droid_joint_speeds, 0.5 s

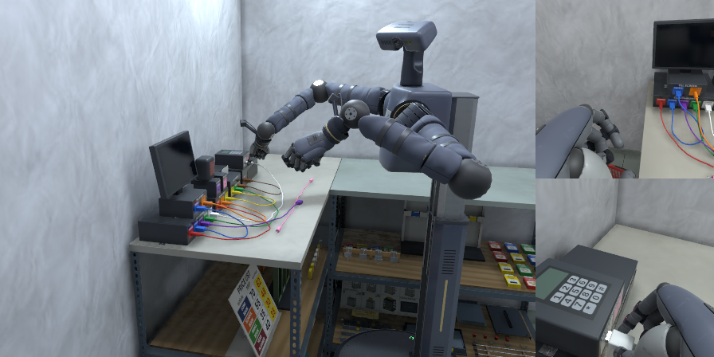R joints 97 36 -122 85 -123 86 -15, 644 -350 117, 47 -11 -88, -15 -99 4, 4, tips 11 35 123, 15 62 126, 6 45 63, -10 43 56, -22 42 51. L joints 132 110 -109 134 -96 69 -123, 397 360 289, 17 -47 -86, -94 -34 0, 15, tips 17 -26 106, 17 -69 108, 6 -43 74, -10 -40 66, -21 -40 59. Torso joints 769. Base. Camera 359 1631 636, 10 -95 -29, -99 -10 0

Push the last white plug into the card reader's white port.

[0.01, 0.05, 0.01, 0.09, 0.01, 0.05, 0.09, 0.93, -0.015, -0.067, 0.027, -0.015, 0.077, 0.035, 0.000, 0.000, 0.000, 0.000, 0.000, 0.000, 0.000, 0.000, 0.000, 0.00, 0.01, 0.01, 0.01, 0.00, 0.01, 0.00, 0.84, 0.000, 0.000, 0.000, 0.000, 0.000, 0.000, 0.000, 0.000, 0.000, 0.000, 0.000, 0.000, 0.000, 0.000, 0.000, 0.000, 0.000, 0.000, 0.000]
